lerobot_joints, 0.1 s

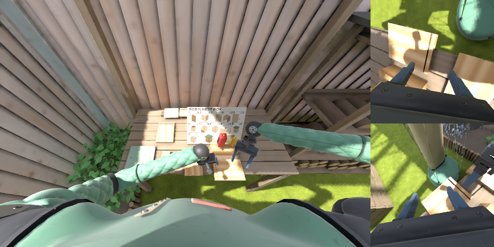R joints 49 70 -86 123 98 -80 -102, 392 -317 946, -59 25 -77, 49 87 -8, 70. L joints 21 19 -69 115 32 -81 75, 419 -165 842, 1 -38 -92, -1 92 -38, 85. Torso joints 892. Base. Head 0 52. Camera 135 -5 1644, 61 0 -79, 0 -100 0
{"right_j1.pos": 49.4, "right_j2.pos": 70.4, "right_j3.pos": -85.9, "right_j4.pos": 123.0, "right_j5.pos": 98.4, "right_j6.pos": -79.7, "right_j7.pos": -102.1, "right_grip.pos": 64, "left_j1.pos": 20.6, "left_j2.pos": 19.4, "left_j3.pos": -69.4, "left_j4.pos": 115.2, "left_j5.pos": 31.9, "left_j6.pos": -81.0, "left_j7.pos": 75.3, "left_grip.pos": 77, "t1.pos": 892.0, "forward.pos": 0.0, "left.pos": 0.0, "turn_left.pos": 0.0, "pan.pos": 0.0, "tilt.pos": 51.9}

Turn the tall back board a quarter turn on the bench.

{"right_j1.pos": 51.1, "right_j2.pos": 68.7, "right_j3.pos": -84.8, "right_j4.pos": 125.4, "right_j5.pos": 98.4, "right_j6.pos": -80.1, "right_j7.pos": -85.3, "right_grip.pos": 64, "left_j1.pos": 21.0, "left_j2.pos": 21.3, "left_j3.pos": -68.6, "left_j4.pos": 116.7, "left_j5.pos": 33.0, "left_j6.pos": -82.6, "left_j7.pos": 75.0, "left_grip.pos": 77, "t1.pos": 892.0, "forward.pos": 0.0, "left.pos": 0.0, "turn_left.pos": 0.0, "pan.pos": 0.0, "tilt.pos": 51.8}
